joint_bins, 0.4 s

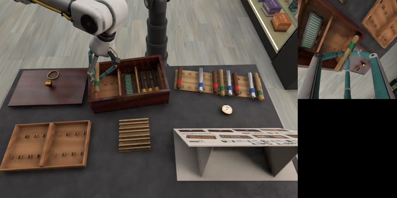R joints 69 93 -79 124 -108 100 -34, 268 -485 982, -16 -36 -92, -37 -84 39, 20, tips 0 -18 199, 13 9 199, -13 8 199. Torso joints 437. Base. Camera 775 -543 1541, -45 27 -85, 54 84 -2

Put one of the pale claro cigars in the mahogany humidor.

111 119 116 119 112 106 137 8 128 128 128 128 128 128 128 128 128 128 128 128 128
